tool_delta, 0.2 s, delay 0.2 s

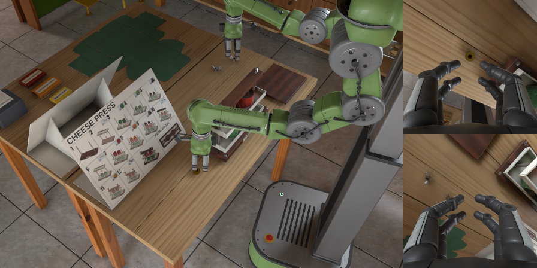R 125 1024 1307, 1 100 -1, 4 -1 -100, 18, tips 19 -17 145, 18 17 146, -18 15 145, -18 -16 146. L 2 1135 836, 0 100 0, 10 0 100, 35, tips 18 26 147, 18 -25 147, -18 -25 146, -18 25 146. Base. Camera 1203, 0 76 65, 100 0 0

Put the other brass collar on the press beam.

R523396549501499527494t500504500i500494498m500494499r500506498 L500500500500500500501t500500500i500500500m500500500r500500500 B500500500
